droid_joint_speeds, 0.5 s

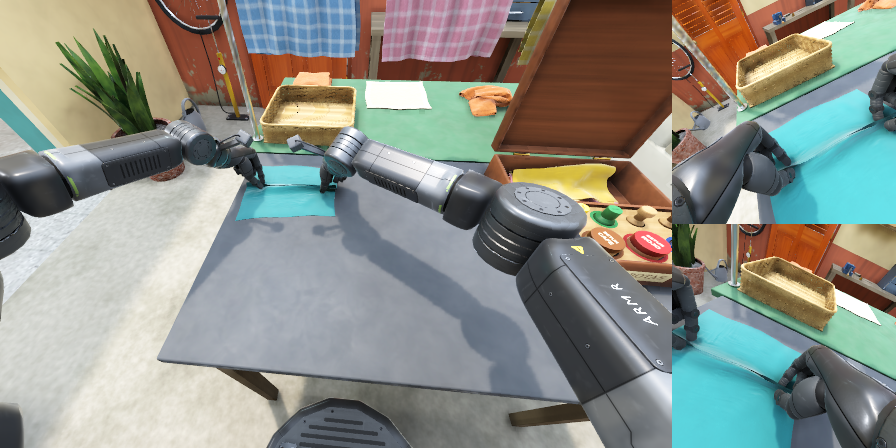R joints 88 2 -88 57 55 -55 70, 665 93 813, -1 27 -96, 100 0 -1, 0, tips 15 40 123, 16 59 124, 7 43 71, -10 41 63, -21 39 57. L joints 100 45 -108 72 90 -35 35, 669 267 818, 0 -27 -96, -100 0 0, 0, tips 15 -36 124, 16 -55 126, 6 -44 73, -10 -41 64, -22 -39 58. Torso joints 204. Base. Head 5 42. Camera 142 9 1285, 64 6 -76, 9 -100 -1

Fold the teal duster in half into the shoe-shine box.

[0.00, 0.00, 0.00, 0.00, 0.00, 0.00, 0.00, 0.99, 0.000, 0.000, 0.000, 0.000, 0.002, 0.000, 0.000, 0.000, 0.002, 0.000, 0.001, 0.002, 0.000, 0.000, 0.002, 0.00, 0.00, 0.00, 0.00, 0.00, 0.00, 0.00, 0.90, 0.000, 0.017, 0.001, 0.000, -0.016, 0.000, 0.000, 0.000, 0.000, 0.000, 0.000, 0.000, 0.000, 0.000, 0.000, 0.000, 0.000, 0.000, 0.000, 0.00, 0.00]
